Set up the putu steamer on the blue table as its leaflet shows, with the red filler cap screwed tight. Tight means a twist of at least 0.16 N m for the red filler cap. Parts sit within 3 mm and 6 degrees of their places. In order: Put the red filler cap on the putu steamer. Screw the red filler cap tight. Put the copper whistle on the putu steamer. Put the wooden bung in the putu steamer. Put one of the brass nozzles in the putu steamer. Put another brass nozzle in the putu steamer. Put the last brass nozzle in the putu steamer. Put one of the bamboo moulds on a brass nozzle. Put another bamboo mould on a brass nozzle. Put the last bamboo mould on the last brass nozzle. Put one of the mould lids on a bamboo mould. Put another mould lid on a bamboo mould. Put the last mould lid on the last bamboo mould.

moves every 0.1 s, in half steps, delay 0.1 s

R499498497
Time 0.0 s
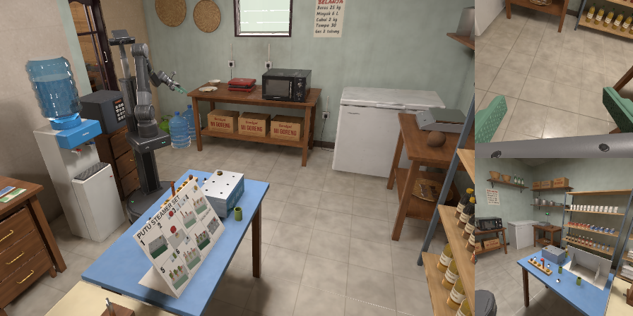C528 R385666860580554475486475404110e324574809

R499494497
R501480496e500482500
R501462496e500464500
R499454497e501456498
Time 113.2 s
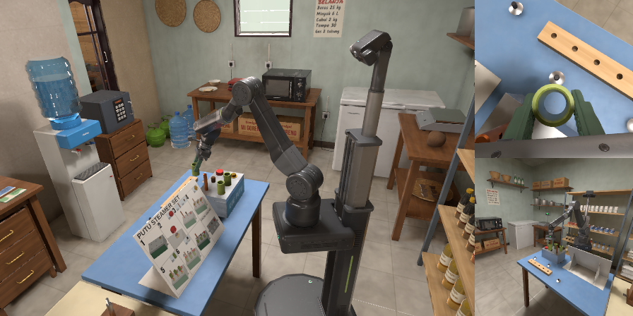C528 R436696596454588488475501597039e507582550

R564488553500546500500
R571494551500546500500
R583500548501546498500
R592508539501542498500
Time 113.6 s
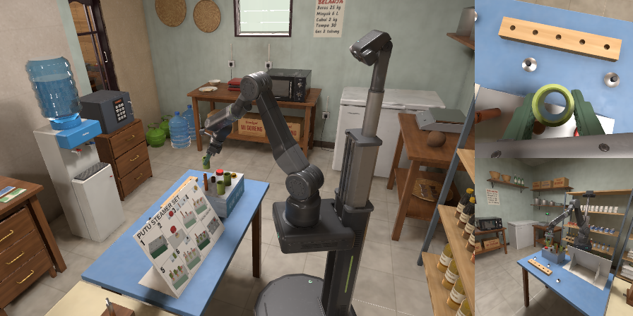C528 R450694609453588505510500599039e515577550

R599516525502532501500
R599526508502520501500
R595532489501514498500
R579532479501510498500
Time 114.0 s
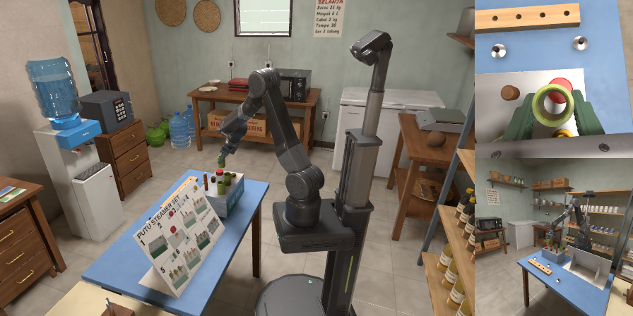C528 R471698615455588517535500594039e524574551

R557524478500506500500
R533516484
hold
R503500497
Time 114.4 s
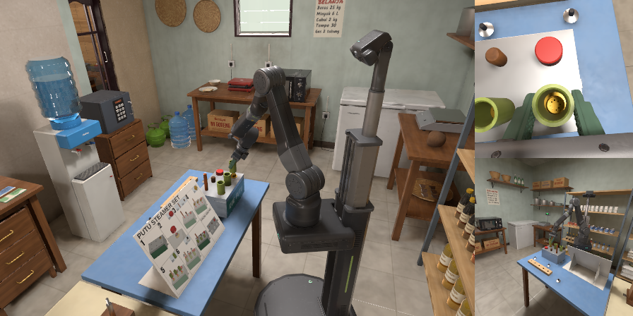C528 R484703611456588519540500592039e528573552

hold
hold
R501508498
R501518498
R501520498
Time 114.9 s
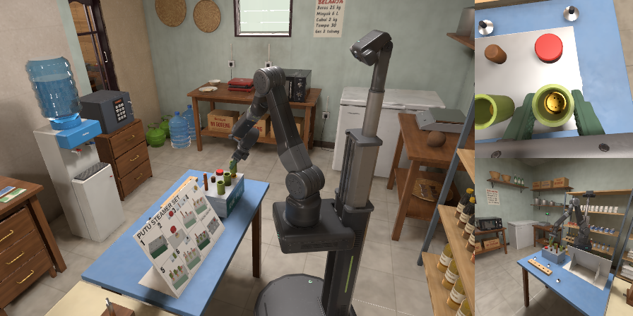C528 R484704611456588519539500592039e527573553

R501516498
R501514496
R501512498
R501512498
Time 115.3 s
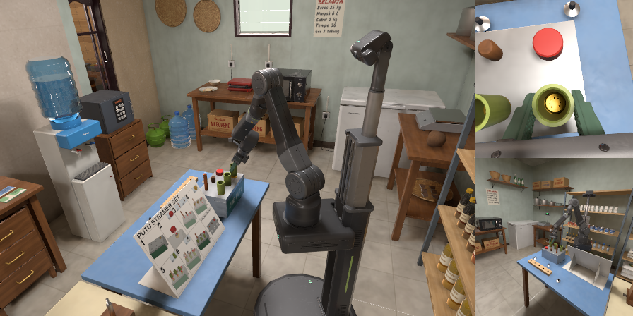C528 R484709611456588519540500592039e525576556

R501512498
R501508498
R501502498501500498500
hold
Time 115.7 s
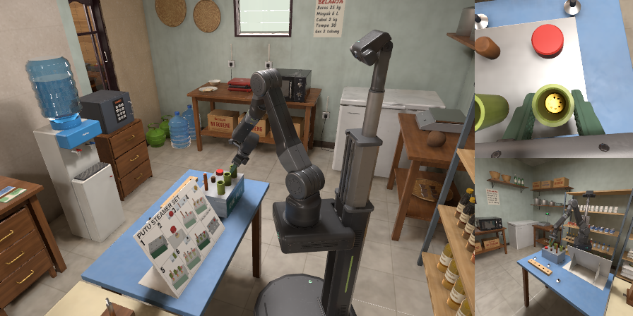C528 R484711611456588519539500592039e525576557

hold
R501502498500500500516
R501500498
hold
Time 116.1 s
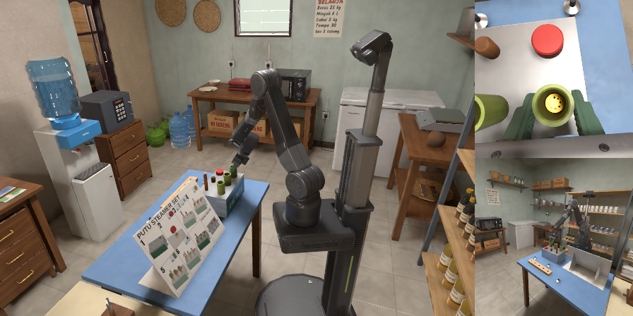C528 R484711611456588519540500592039e525576557

hold
hold
hold
hold
hold
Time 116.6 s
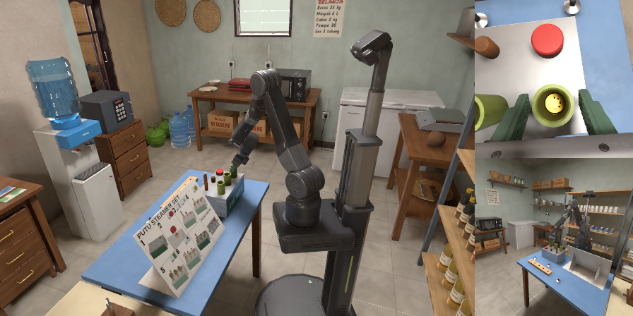C528 R484711611457588519539500592055e525577557

R505482498500502500500
R510462495
R513440492500504500500
R513424492498506499477
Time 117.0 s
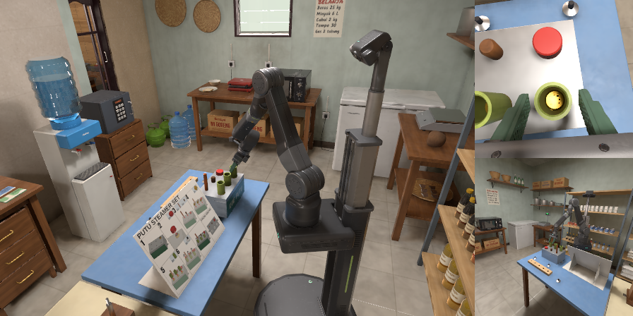C528 R485705610457588519541500591055e527574554

R513410492499506497500
R513402492499506497500
R509398493
R497402497501504498500
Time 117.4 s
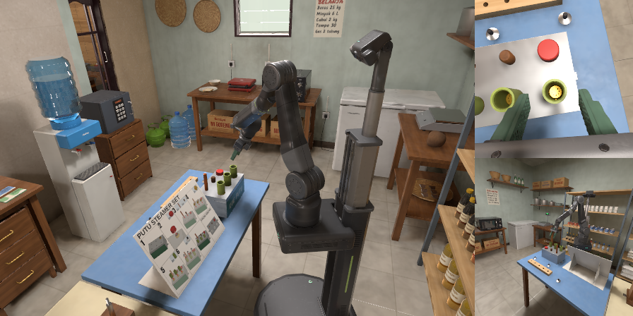C528 R488685609459589520545500589045e536565540

R470420506
R444446514499500497500
R428494523
R424538528498500499500
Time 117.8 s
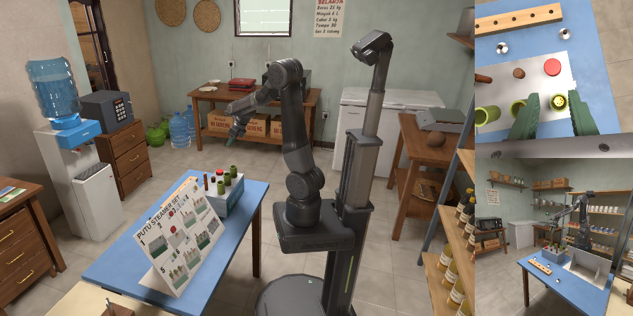C528 R480670611461590521546500589032e540562532

R428564530498502499500
R436572530499502497500
R442576530501502498500
R445580529500504500500
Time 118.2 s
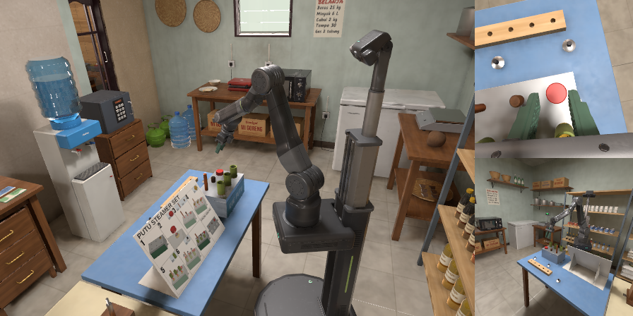C528 R465684618463591520547500588032e525570544

R449582529500504500500
R453582532500506500500
R456584533500506500500
R458584534501506498500
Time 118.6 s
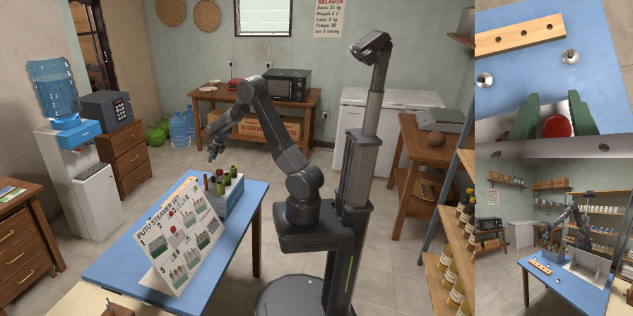C528 R453703626464591520550500586032e511582556

R463584538501506498500
R467584539500506500500
R476582544500508500500
R484576545500508500500
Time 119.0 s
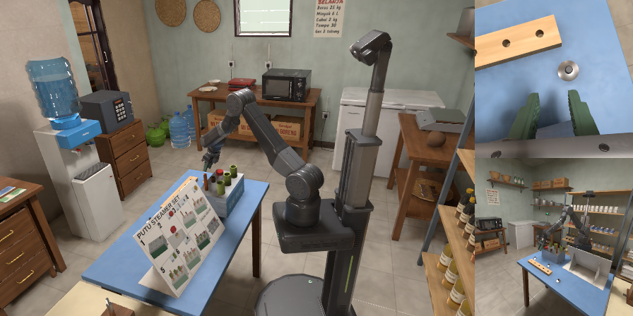C528 R445722634467592521554500584032e499598566

R492558540500506500500
R498536529500506500500
R502516513
hold
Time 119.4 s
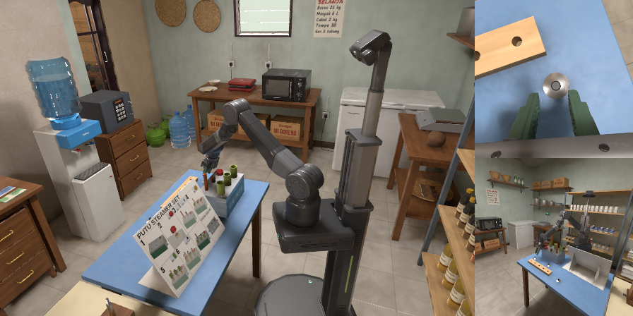C528 R443734642468592522558500581032e494612574

hold
R493516508
R484534515502500501500
R485536512
